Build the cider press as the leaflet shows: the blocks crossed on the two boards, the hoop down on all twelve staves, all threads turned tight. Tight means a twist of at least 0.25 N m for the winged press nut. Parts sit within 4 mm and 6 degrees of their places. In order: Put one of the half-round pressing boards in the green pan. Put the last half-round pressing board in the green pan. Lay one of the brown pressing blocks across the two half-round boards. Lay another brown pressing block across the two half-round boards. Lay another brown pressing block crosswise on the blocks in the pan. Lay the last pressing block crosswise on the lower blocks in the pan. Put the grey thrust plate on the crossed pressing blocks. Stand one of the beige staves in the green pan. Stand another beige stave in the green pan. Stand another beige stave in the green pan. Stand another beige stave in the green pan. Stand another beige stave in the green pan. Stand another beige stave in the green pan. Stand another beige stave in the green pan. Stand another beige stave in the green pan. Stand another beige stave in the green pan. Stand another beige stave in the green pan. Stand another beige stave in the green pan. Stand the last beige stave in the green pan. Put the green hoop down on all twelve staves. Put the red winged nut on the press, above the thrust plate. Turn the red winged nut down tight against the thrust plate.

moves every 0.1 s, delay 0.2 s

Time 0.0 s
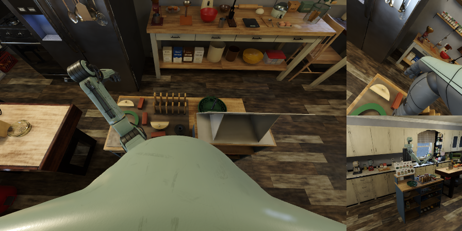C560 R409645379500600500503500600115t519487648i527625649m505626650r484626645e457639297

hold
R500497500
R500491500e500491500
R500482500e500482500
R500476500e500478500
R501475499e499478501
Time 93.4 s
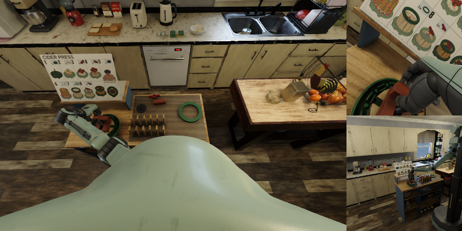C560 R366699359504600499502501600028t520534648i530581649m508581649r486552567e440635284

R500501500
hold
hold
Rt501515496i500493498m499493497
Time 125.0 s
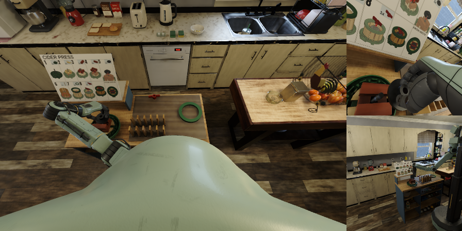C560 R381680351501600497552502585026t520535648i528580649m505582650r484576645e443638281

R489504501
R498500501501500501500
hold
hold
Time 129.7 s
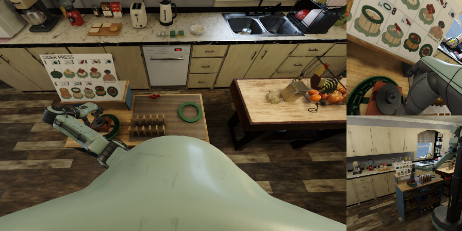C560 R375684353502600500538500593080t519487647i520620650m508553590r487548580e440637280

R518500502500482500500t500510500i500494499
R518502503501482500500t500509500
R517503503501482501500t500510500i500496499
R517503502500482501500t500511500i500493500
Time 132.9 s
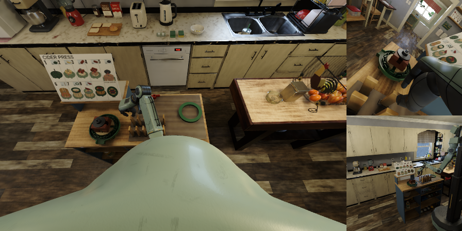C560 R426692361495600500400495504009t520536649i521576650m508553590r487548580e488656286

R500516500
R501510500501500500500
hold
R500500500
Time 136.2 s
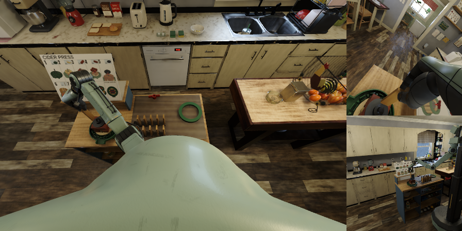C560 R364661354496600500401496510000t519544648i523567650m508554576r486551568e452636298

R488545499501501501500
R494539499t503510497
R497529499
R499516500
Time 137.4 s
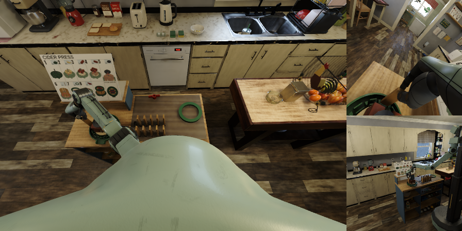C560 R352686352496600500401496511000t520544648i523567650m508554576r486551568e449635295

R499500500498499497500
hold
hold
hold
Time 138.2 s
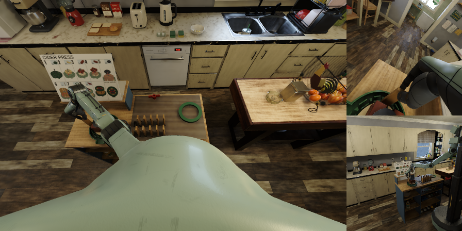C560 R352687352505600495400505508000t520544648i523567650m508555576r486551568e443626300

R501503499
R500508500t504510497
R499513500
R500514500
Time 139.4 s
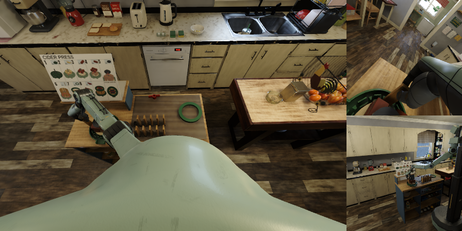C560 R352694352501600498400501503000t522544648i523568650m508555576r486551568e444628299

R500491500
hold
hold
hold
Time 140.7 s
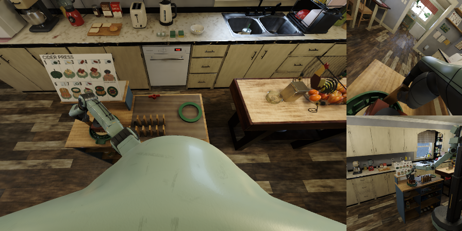C560 R352695352491600502401491508000t521544648i523568650m508555576r486551568e450636295

hold
hold
hold
hold
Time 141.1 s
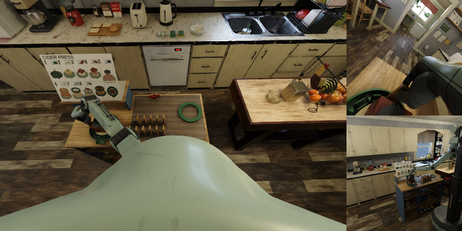C560 R352699353491600502401491508000t521544648i522568650m508555576r486551568e449636295

R501500500t500507498i501492497
Rt500502499i500497499
R500499500t500499500i500501500
hold
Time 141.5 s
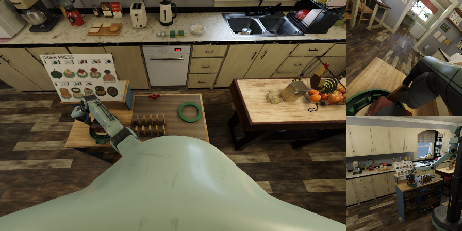C560 R352699352491600503401491508000t521544648i522568650m508555576r486551568e450636295

Ri500501500
R500498500t500499500i500501500
R500488500t500497500i500503500
R502476500t500493500i499508500m500498503r500499503
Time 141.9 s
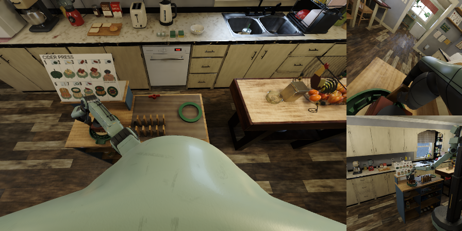C560 R352699352491600502401491508001t521542648i522570650m508555576r486551568e450636295

R511468499t499494500i499506500m500499504r501498507
R521466497t499497500m500499509r501497508
R534476494499500499500i499501500m500500506r501498508
R545489492r500499505
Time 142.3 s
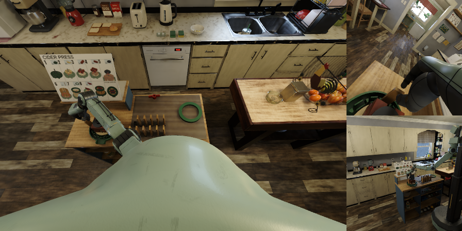C560 R355688352491600503401491508010t521536648i522576650m508553579r486550572e452638294

R550498491499499498500m500500503r500500504
R550501492
R550503492m500500503
R550505492498499498500m500500503
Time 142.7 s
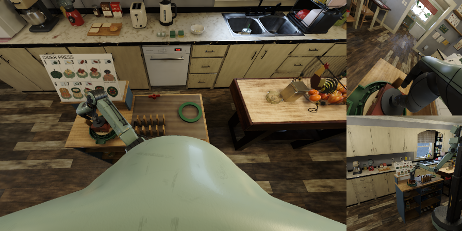C560 R374682349492600503401491507009t520536648i521577650m508553585r487548579e463647288

R550507492
R550508492499499498500m500500502
R550508492499499498500
R550508492
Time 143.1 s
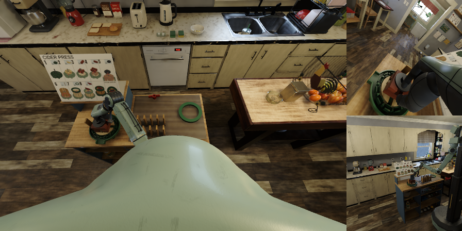C560 R396685345493600502400493507009t520536648i521577650m508553588r487548580e476655281

R550508492499499498500
R548508491
R538511493
R525513496499499499500
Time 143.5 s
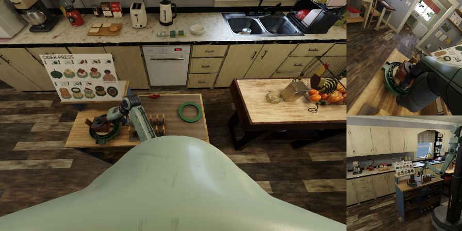C560 R418687341494600501400494505009t520536648i521577650m508553589r487548580e487660273

R513510498
hold
R500500501499500499500
hold
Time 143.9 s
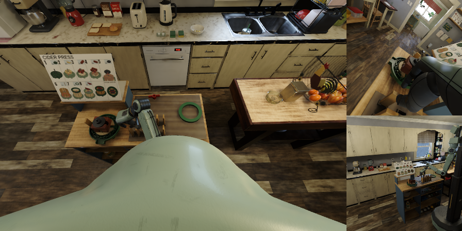C560 R427692339494600501400494505009t520536648i521577650m508553589r487548580e492662267

R500500500
hold
hold
R500509500
R500518500
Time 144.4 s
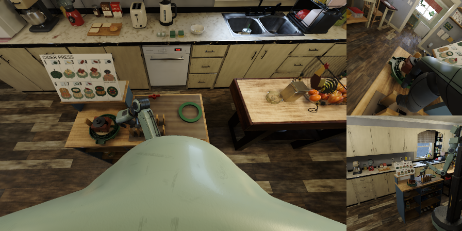C560 R427692340495600500400495505009t520536648i521577650m508553589r487548580e492662268

R501520500
R501516500
R500510499
hold
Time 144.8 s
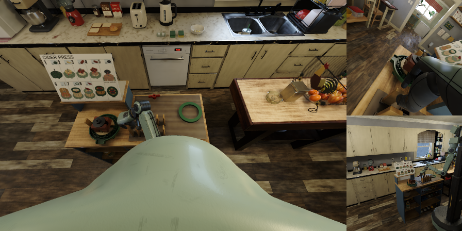C560 R427698340495600500400495505009t520536648i521577650m508553589r487548580e493662267

hold
hold
R501501500t499502501i500495500
Rt499504501i500494500
R500501500t500504500i501494500
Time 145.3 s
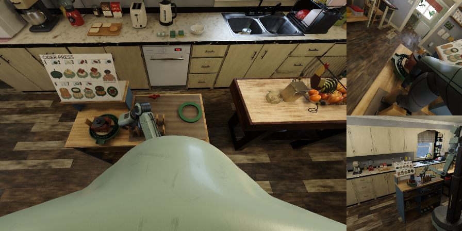C560 R427700340495600500400495505009t520536648i521577650m508553589r487548580e493662266

Rt500506500i501493500
Rt500506500i501494500
Rt500505500i501494500
Rt500502499i500496499
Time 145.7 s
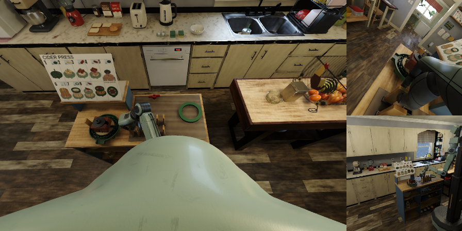C560 R427701339495600500400495505002t520540649i522570651m508553589r487548580e493662266

R500498500t501506497i501492497m500500499r500500498
R499487500t501510496i502489495m500500496r500500496
R496475500500499500500t501512496i502489496
R484469501500497500500m500500496r500500496
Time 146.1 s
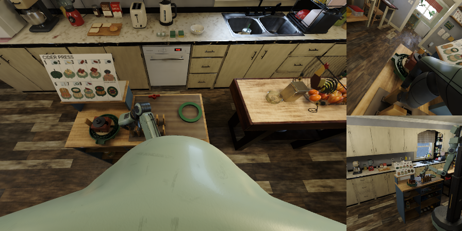C560 R427700340495600500400495505000t519541649i522567651m508553589r487548579e493662266

R471467502500495500500m500500496r500500497
R462468502500493500500m500500496r500500497
R458471502500492500500t502511497m500500496r500500497
R456471502499492500500
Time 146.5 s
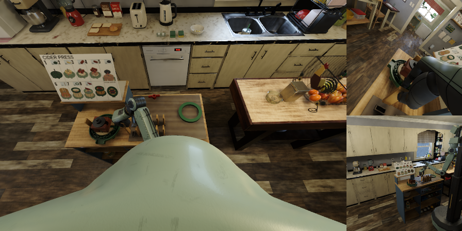C560 R420688340495600500400495501000t519543648i522566650m508553584r487548574e488661272

R456471501499493500500m500500496r500501497
R457471501500493501500
R457472501500492501500
R456473502500492501500m500501498r500501498
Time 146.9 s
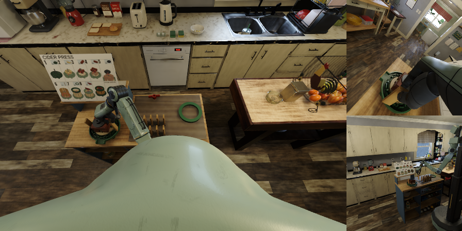C560 R401675340496600499401496489000t519543648i522567650m508553580r487549571e476654284

R455477502500492501500
R452485502500491501500
R450493502500491501500r500502499
R452500502500492501500
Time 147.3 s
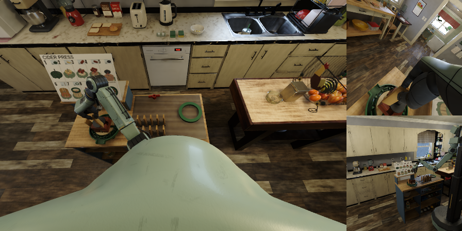C560 R382664341496600498403496477000t519543648i522567650m508554577r487550569e462644294

R455504501500492501500
R465514501501494501500
R478528501501496502500
R490538500
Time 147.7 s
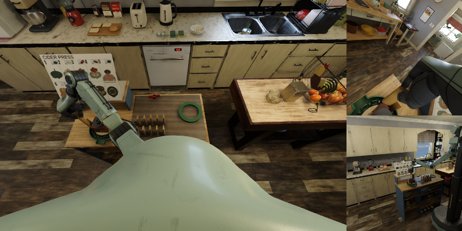C560 R361663342497600497407496464000t519543648i522567650m508554576r487552568e448630300

R498541501
R501538501
R502532501
R501520501
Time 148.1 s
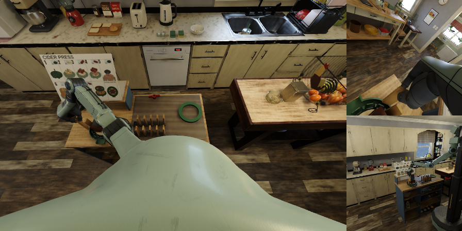C560 R354677342496600497408495460000t519543648i522567650m508554576r487552568e444627301

R501508501
R501501500
R501500500
hold
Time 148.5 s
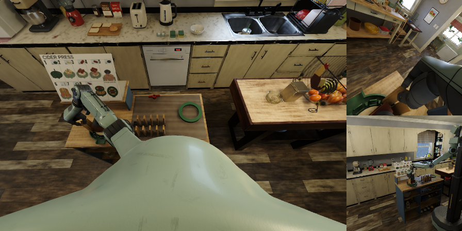C560 R354686342495600497408495460000t519543648i522567650m508554576r487552568e445627301

R500503500
R500507500500501501500
R500511500
R501515500
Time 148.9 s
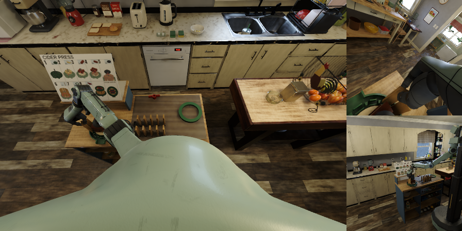C560 R354687342495600497408494461000t519543648i522567650m508554576r487552568e445628301

R501516500
R500517500
R500512500
hold
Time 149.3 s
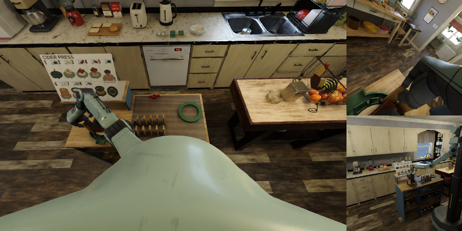C560 R355693342494600497408494461000t519543648i522567650m508554576r487552568e445628301

hold
hold
Rt502510497
R500499501t501504499i500495499
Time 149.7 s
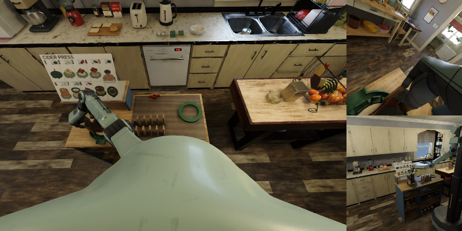C560 R354696342494600497408494461000t519543648i522567650m508554576r487552568e445627301

Rt500499500i500501500
hold
Rt500499500
R500497500i500501500
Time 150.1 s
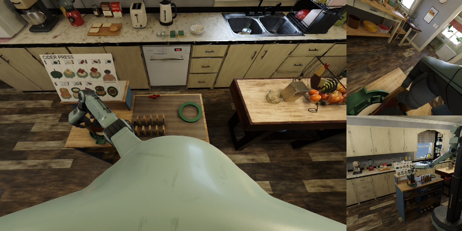C560 R355696342494600497408494461000t519541649i522568651m508554576r487552568e445627301

R501487500t500498500i500502500
R504476501499501500500t500494500i499507500m500500502r500499502
R516474503499503500500t500493500i499508499m500501505r500498506
R527477505500504500500t500496500m500500506r500497508
